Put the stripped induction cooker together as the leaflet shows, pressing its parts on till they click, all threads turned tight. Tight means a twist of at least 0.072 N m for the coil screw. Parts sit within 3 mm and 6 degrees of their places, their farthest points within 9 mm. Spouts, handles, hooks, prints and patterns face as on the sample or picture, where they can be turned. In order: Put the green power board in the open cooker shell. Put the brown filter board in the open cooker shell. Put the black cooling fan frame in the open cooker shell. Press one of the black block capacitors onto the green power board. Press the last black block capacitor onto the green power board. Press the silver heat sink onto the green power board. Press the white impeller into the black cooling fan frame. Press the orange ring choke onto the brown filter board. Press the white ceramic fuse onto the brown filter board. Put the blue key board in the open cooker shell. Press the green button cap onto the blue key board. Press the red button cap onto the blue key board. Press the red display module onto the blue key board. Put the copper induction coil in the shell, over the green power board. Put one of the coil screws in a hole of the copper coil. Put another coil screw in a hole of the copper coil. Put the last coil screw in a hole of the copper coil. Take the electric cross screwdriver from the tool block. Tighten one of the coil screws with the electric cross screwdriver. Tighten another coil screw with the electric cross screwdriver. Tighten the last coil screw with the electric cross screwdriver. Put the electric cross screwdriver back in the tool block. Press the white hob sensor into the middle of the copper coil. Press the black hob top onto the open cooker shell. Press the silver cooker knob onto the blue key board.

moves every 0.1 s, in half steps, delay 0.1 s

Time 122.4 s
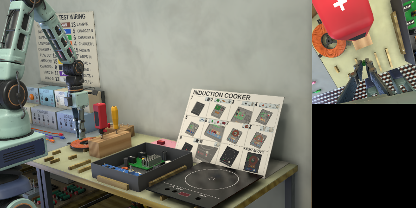C513 R411629699500600501566500425012e384487659

R547508400498496499500
R553508406498494499500
R559508409498494499500
R562508407498494499500
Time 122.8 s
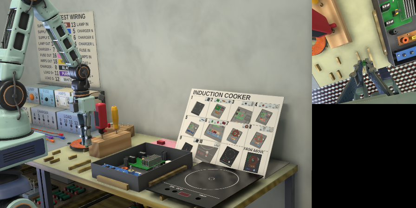C513 R423631676500600501569500428012e388485649

R563506409
R563508409498496499500
R561510413498494499500
R556514417498494499500
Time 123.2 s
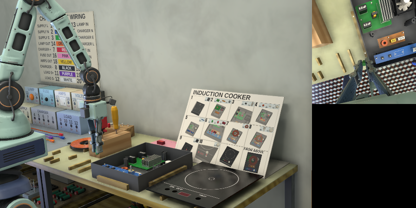C513 R435633658500600501571500430012e394486644

R547516433498496499500
R531518458
R517518478498498499500
R508510491
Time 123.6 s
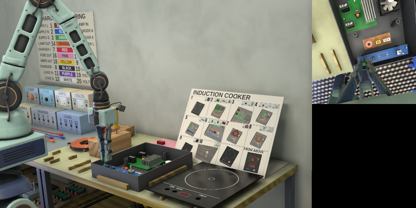C513 R443637645500600500573500432012e402488639

hold
hold
hold
R499502502
R500506500
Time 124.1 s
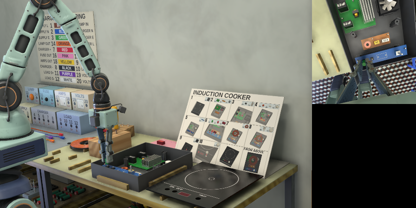C513 R444637645500600500573500432012e404489639

R500508500
R500508500
R500508500
R500508500
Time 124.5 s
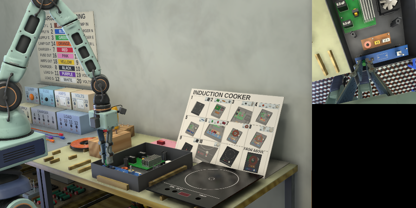C513 R444639645500600500573500432012e405490639

hold
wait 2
R500510500
R500518500
R500526500
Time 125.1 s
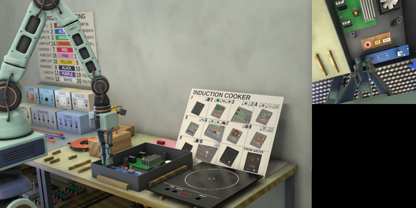C513 R444639645500600500573500432012e406490639

R500532500
hold
hold
R500528500
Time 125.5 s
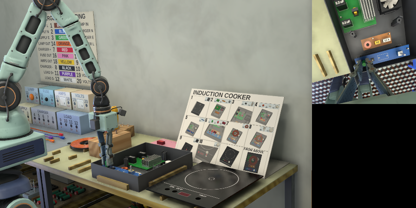C513 R444640645501600500573500432012e407491639

hold
R500526500
R499516502
R499506502
R499502502
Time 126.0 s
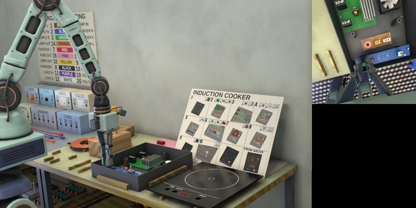C513 R444640645501600500573500432012e407491639

R500502500500500500510
hold
hold
hold
